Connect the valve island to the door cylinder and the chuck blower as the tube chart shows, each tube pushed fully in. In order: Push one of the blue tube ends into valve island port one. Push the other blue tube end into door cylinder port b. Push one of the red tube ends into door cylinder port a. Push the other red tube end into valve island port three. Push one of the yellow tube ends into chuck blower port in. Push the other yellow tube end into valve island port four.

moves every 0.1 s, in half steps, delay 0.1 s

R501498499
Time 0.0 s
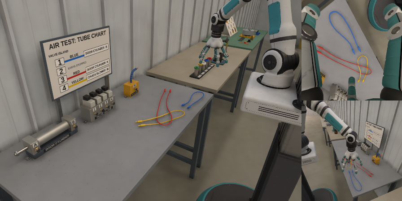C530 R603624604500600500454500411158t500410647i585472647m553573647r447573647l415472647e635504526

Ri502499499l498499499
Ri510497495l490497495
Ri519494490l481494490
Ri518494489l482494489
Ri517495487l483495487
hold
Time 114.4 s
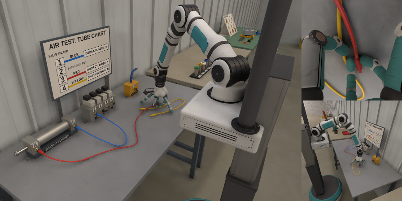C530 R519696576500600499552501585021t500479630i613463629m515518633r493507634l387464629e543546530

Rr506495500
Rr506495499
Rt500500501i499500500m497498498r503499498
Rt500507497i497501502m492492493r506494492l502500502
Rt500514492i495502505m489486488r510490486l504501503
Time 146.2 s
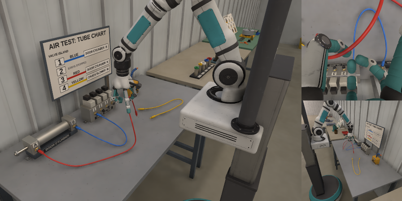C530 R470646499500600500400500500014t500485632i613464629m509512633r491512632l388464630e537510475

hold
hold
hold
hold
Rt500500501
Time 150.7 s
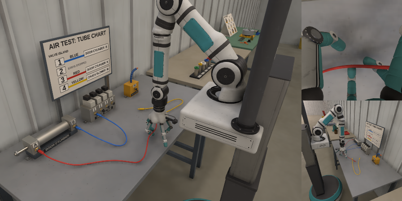C530 R515691496500600500400500500048t500468634i613464629m519526634r481526634l388464630e522527492

R502456507m502503504
R500454506
R502470504t500499500
hold
R502498501
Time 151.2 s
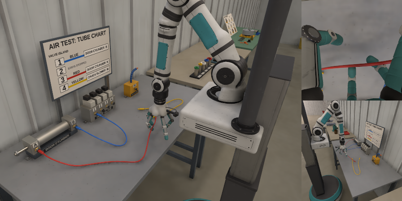C530 R515681497500600500400500500062t500461641i613464629m523532641r477532641l388464630e530518489

hold
R500500500t500499501m501501501r499500501
R497506500t500497504m502502504r498502504
R492512501t500499502m501501502r499501502
R486516501t500497504m502502504r498503504
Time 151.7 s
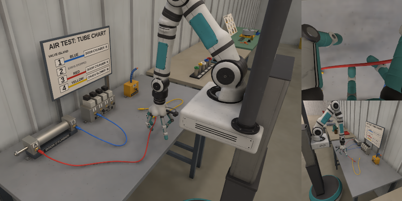C530 R515682497500600500400500500066t500459642i613464629m524533643r476533642l388464630e530519489

R482518500t500498502m501501502r499501502
R479512500t500495502m503504502r497504502
R477506499t500496501r498503501
R476496501
R477488502
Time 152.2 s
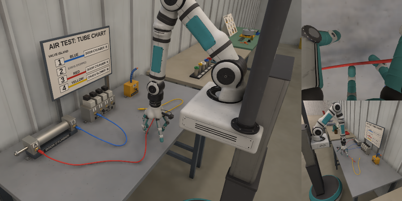C530 R509686497500600500400500500076t500454646i613464629m527537646r473537646l388464630e525523489

R480474504
R485462505t500501500m499499500r500499500
R488450508t500502500m499498500r501498500
R491446511t500512497i497501503m494491498r506491498l501500501
R496464507t500502500i500499500m499498500r501499500l499500499
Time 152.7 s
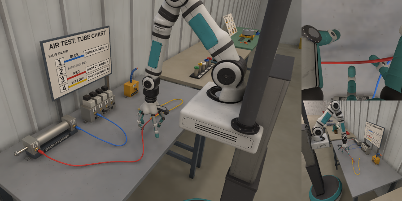C530 R503678498500600500400500500076t500454646i613464629m527537646r473537646l388464630e529518485

R502486504r500501501
Ri501499499
Rl498499498
hold
R503500500t500499500m501501500r499501500
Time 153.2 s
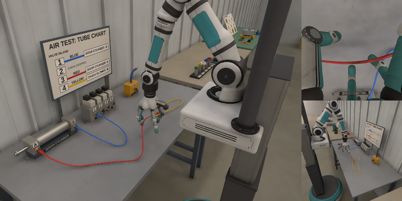C530 R503674500500600500400500500071t500456646i613463629m526535646r475536647l389464631e533515484

R507508501t500497500m502503500r498502500
R514518502t500499500m500501500r499500500
R523534504t500497500m502503500r498503500
R532548506t500499500m501501500r499501500
R536558510t500495500m503504500r497504500
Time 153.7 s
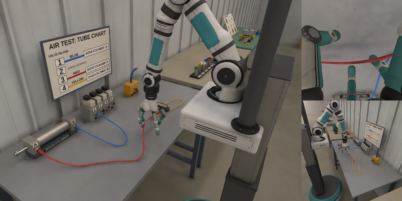C530 R505678500500600500400500500076t500454646i613463629m527537646r473537647l387463629e530517486

R538562511t500499500m501501500r499501500
R532556512t500496500m502503500r498503500
R523544509t500499500m501501500r499501500
R513530506t500495500m503504500r497504500
R506520502t500499500m501501500r499501500
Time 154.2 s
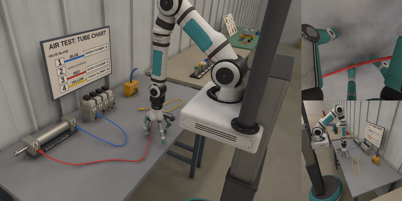C530 R513693503500600500400500500084t500450646i613463629m530540646r471540646l387463629e523529496

R499520502t500494501m502504501r496504501
R490520502t500495502m501502502r496503501
R483520501t500491502m503506502r494506502
R477520502t500495502m502505503r495506502
R477520502t500493501m504512502r493511502
